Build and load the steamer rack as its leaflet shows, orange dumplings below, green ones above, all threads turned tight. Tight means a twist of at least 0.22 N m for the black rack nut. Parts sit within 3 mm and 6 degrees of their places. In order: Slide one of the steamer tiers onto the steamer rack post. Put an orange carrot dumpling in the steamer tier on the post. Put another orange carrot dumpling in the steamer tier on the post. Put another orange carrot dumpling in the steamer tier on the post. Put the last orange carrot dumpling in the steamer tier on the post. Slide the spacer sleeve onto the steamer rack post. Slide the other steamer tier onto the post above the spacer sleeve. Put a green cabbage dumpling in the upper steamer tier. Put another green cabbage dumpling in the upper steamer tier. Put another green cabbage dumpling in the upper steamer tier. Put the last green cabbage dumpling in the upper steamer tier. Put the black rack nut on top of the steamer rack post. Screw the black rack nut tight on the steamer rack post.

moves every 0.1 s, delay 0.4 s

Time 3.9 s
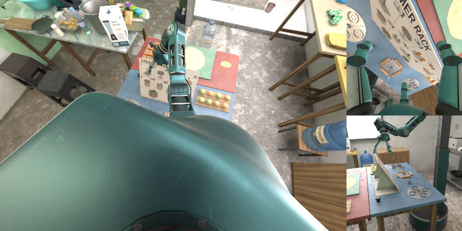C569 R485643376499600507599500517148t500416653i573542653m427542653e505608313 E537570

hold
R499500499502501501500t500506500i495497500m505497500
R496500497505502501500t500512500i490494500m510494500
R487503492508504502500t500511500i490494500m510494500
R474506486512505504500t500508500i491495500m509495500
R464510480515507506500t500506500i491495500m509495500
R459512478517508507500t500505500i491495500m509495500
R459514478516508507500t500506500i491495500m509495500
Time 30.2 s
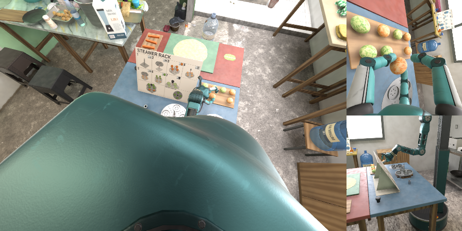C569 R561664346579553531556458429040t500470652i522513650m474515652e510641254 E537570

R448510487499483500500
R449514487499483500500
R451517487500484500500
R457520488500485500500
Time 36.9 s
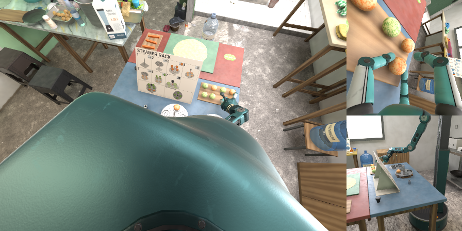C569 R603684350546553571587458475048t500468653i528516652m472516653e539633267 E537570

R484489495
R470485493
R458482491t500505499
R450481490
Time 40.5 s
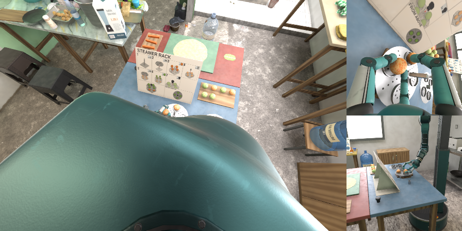C569 R488676323546553571587458475038t500472652i521512651m474515652e522639230 E537570

R500508499t500501500m501499500
R500507500t500499500m499500500
R500504500t500499500i501501500m499501500
Rt500498500i502501500m498501500
Rt500498500i503502500m498501500
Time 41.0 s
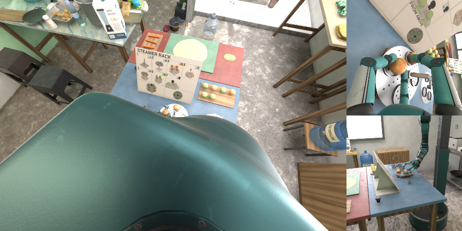C569 R488677323546553571587458475038t500472652i521512651m475515652e522639230 E537570

Rt500494500i506504501m495503500
Rt500492500i509505501m494504500
Ri508505501m493504500
Ri506503501m494504500
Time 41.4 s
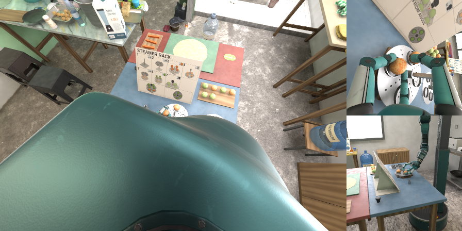C569 R488679323546553571587458475041t500470652i522513651m473516653e522639230 E537570

Rm497501500
R500497500t500501500i501500501m501499500
R500489500501501500500t500504499i495497499m506497499
R500479500501503500500t500502500i499499500m501499500
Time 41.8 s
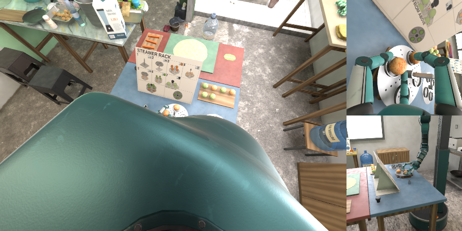C569 R488679323546553571587458475056t500462653i530517652m468519652e522639230 E537570

R500468499501506501500m501500500
R503461496501510501500t500503499i496498499m504498499
R509457492502513501500t500501500i499499500m501500500
R517460491502514502500t500501500i499499500m501499500
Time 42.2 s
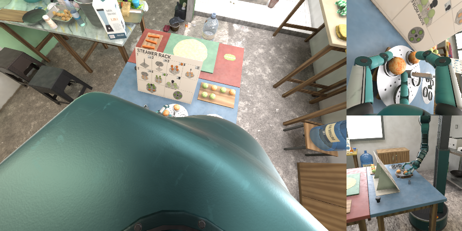C569 R488678323546553571587458475060t500462652i533519652m466520652e522639230 E537570

R527470493502514503500t500504499i496498499m504498499
R538481497502514503500t500500501i500500501m500500501
R547491502501515504500t500503499i496498499m504498499
R552499508501514505500t500499501i502501501m499501501
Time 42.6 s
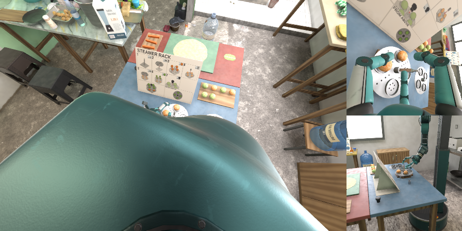C569 R490662321554553565584460463052t500465652i529517652m470517652e521640233 E537570

R553504514501513505500
R552507518500512506500t500498501i503502501
R551510522499512506500
R549511525499511507500
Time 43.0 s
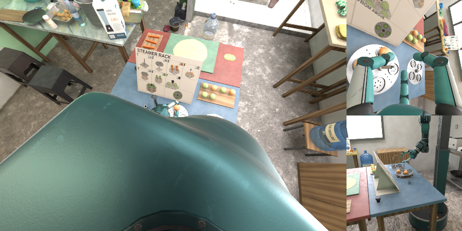C569 R505653319564555554576465446049t500467652i527516652m471517652e520640230 E537570

R548512527498511508500
R547513529497510508500
R546513532497510508500
R544513534497510509500
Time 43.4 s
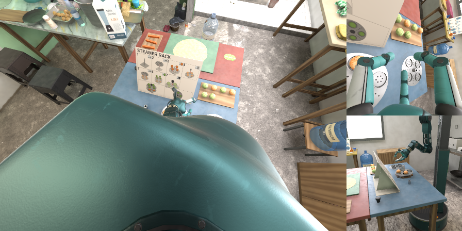C569 R524656324567560544569471434051t500466653i529517653m471517652e510640229 E537570

R542513535496511510500
R540514538495511510500
R538514540495510510500
R534514542495510510500
